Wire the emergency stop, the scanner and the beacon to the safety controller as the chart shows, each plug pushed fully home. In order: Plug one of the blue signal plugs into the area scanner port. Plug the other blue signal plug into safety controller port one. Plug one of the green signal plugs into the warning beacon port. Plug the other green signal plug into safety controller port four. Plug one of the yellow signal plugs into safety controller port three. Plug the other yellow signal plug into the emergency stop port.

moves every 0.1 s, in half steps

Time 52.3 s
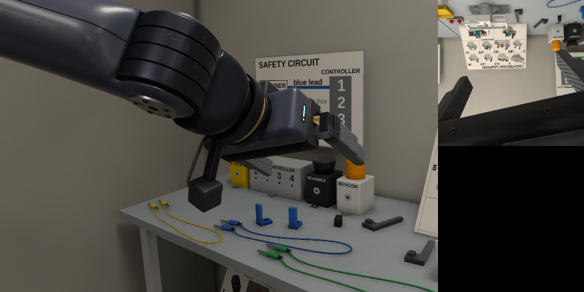C512 R525527363562554557424523561110e413459339

hold
B503501497
B509503488
B519507477
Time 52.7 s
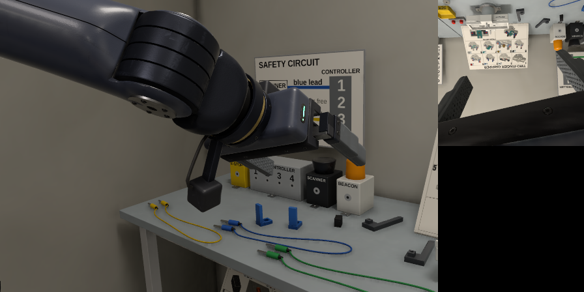C512 R526527362563554556425522562110e413459340

B529510465
B538513455
B545515446
B552517437
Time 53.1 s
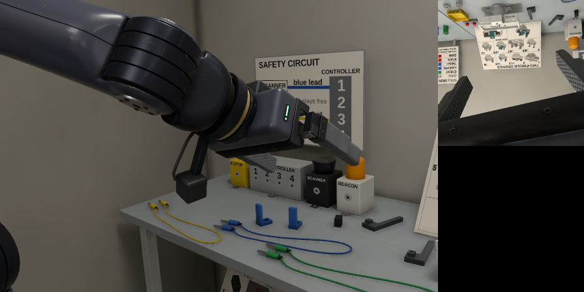C512 R525527365571554546435523573110e411459357

B557517431
B562518425
B564519423
B565520421
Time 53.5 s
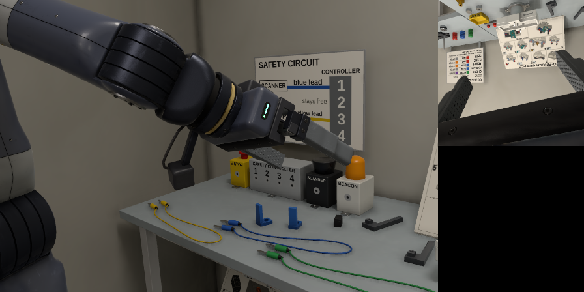C512 R526527367579554529453523586110e413459384

B564520421
B562519425
B559518428
B554516435
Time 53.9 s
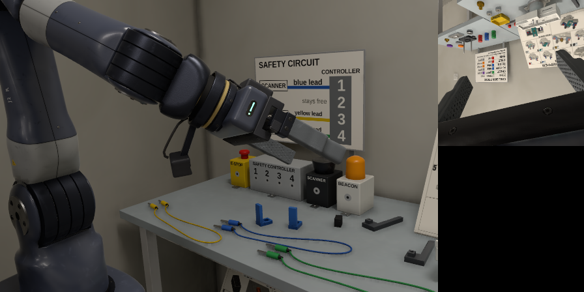C512 R527527369584554511474523594110e421459411

B548515441
B540513452
B532511461
R500500498 B522508472
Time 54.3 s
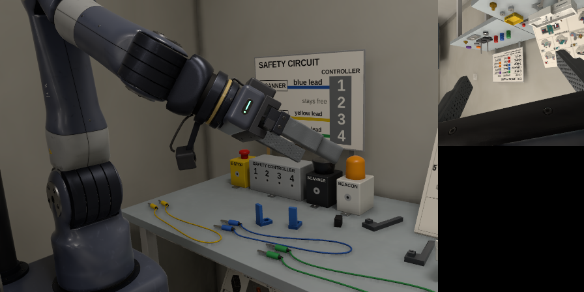C512 R529527370584554499487523596110e430459428

B513505484
hold
hold
hold
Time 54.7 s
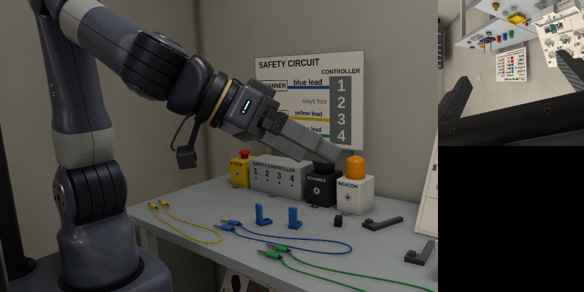C512 R529527370584554498488523597110e432459431

hold
hold
R507506521488482501460
R515512545474464503460
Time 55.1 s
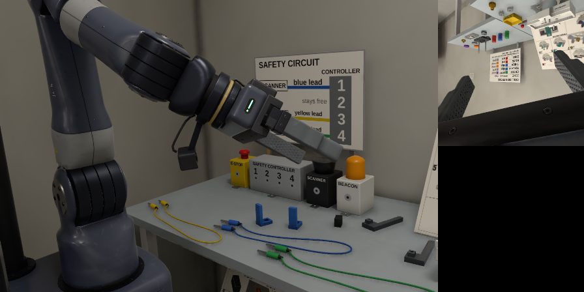C512 R530528373584554502480528594101e432459431

R519520562462450504460
R520524570456440505460
R519524576456436503460
R517524577458434499460
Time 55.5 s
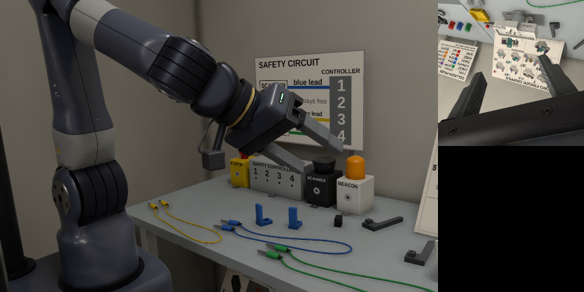C512 R534533388578560519443553563065e433459429

R513526577457434497461
R513526577457432495500
R509526579461432490500
R509526577463432490500
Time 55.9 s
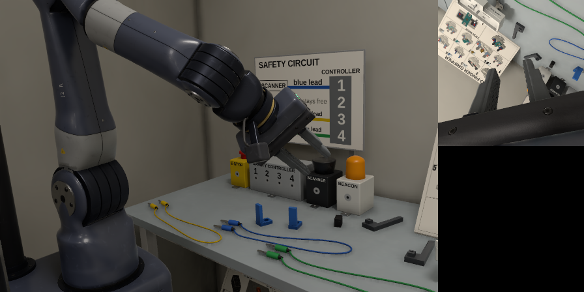C512 R537539405566566536427568510030e436459426

R505526578464432488500
R505526576466430486500
R501526576468430484500
R501526576468430484500
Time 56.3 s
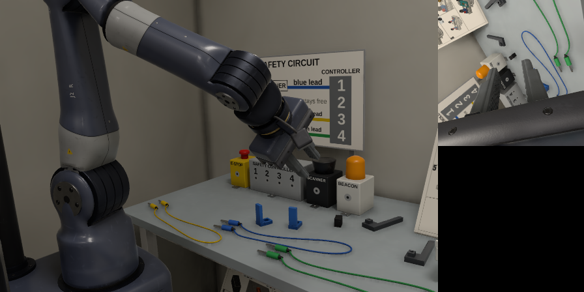C512 R538545422551571549444570456030e442459424

R499526577470430481500
R495528577474428481500
R493526575476428481500
R493526575477428478500
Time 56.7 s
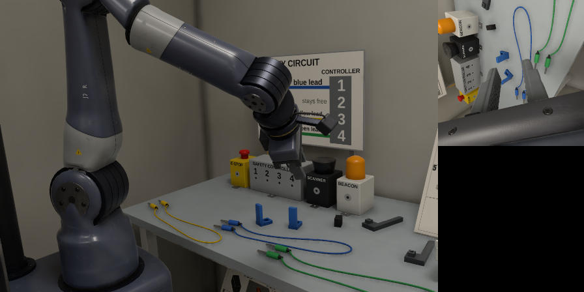C512 R537551439533576556487562423030e448460423

R491526576481428478500
R488528574483426478500
R488526572483426476500
R486526572485426476500
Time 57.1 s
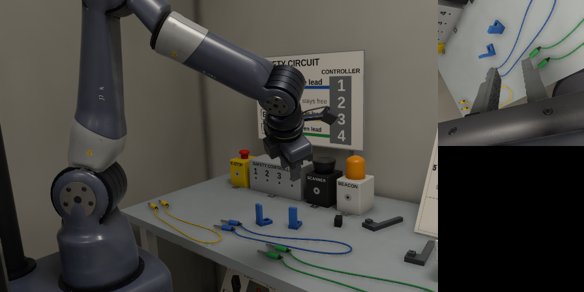C512 R535557453516580558535551421030e456462425

R484526570489428477500
R482528569491426477500
R482526569493426477500
R480526567495424478500
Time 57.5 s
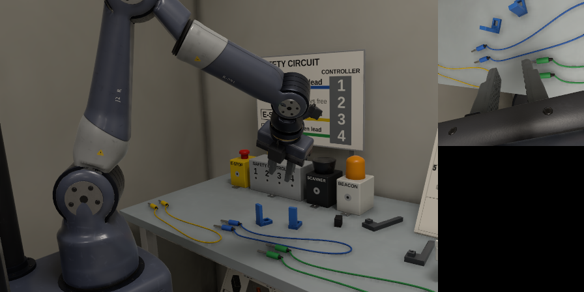C512 R531563471496583555584533456030e465464430

R480528567498424480500
R479530565500426480500
R475534563502424480500
R475536561502424480500
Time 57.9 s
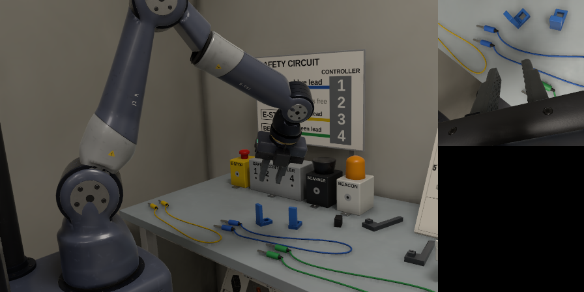C512 R527570485479586547598519510030e473468437

R475540561504424481500
R475542559506426483500
R473546560508424485500
R472546558509424487500
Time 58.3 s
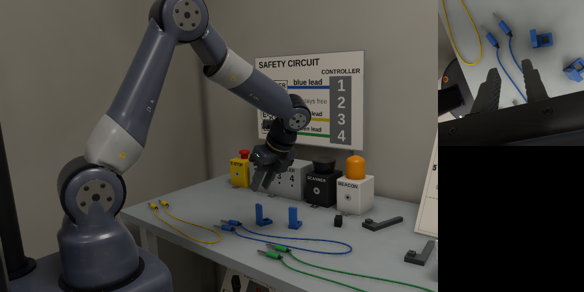C512 R521580498466588534578506562030e481474448

R476544549509434491500
R480542537507448493500
R488538519505470495500
R495534505
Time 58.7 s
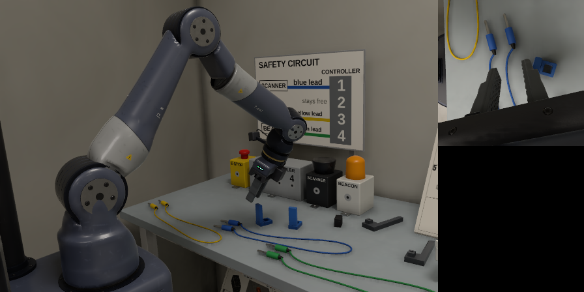C512 R518589505460588525554500584030e486481457

R498520498
R500506498
hold
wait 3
R498498496
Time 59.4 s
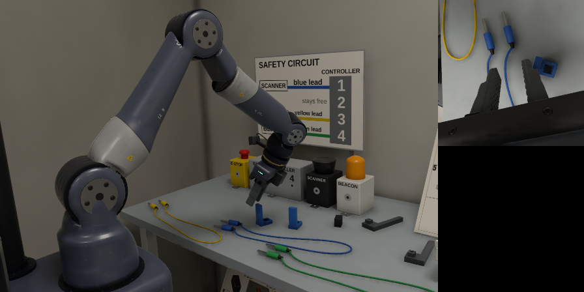C512 R518591505460588526554500584030e487482458

hold
R500498498
R500498498
hold
R496500500
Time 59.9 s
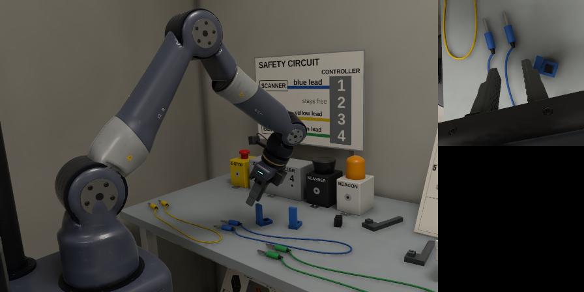C512 R518591505460588526554500584030e487482458

R483512510
R468526520500498500500
R461534527
R459538527500498500500
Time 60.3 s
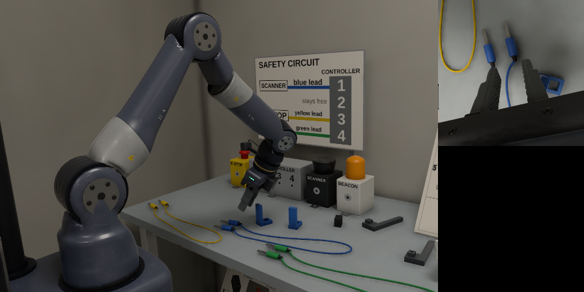C512 R511597510460588525553500585030e487483461

R461544525500498500500
R466546522500498500500
R476544517
R485538510
